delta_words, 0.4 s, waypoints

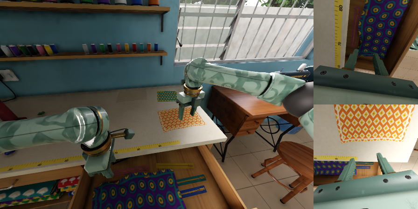R 142 327 378, 0 100 0, 91 0 41, 58. L -158 382 172, 1 100 0, 17 0 -98, 40. Base. Head -10 35. Camera 587, 0 57 82, 100 0 0

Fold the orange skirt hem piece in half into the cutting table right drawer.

R right 10 up 11 away 30 cw 14 L right 0 tipaway 0 E499500
